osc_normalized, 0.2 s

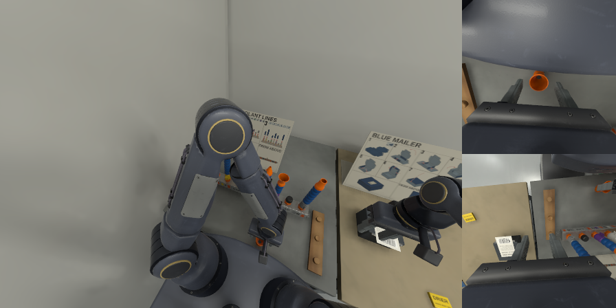R 320 -294 258, 1 0 -100, 0 100 0, 42. L 226 -19 67, 0 -1 -100, -1 100 -1, 66. Base. Camera 43 31 742, 60 27 -75, 40 -92 0

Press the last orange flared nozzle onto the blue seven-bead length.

[0.000, 0.000, 0.000, 0.000, 0.000, 0.000, 0.24, -0.003, -0.002, -0.165, 0.000, 0.000, 0.000, -0.21, 0.000, 0.000, 0.000]
